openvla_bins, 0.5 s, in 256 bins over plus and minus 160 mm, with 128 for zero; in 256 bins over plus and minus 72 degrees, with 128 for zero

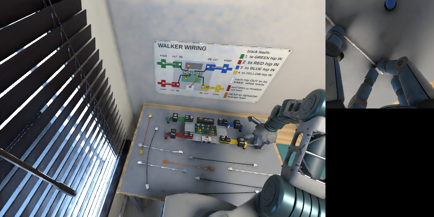R 532 200 872, 0 67 75, 100 7 -6, 122, tips 0 -94 157, 7 0 156, 0 47 157, -17 0 161. Base. Camera 805, 0 -66 -75

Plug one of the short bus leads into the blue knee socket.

128 106 104 128 128 128 194 128 128 128 129 128 128 128 128 128 128 128 128 128 128 128
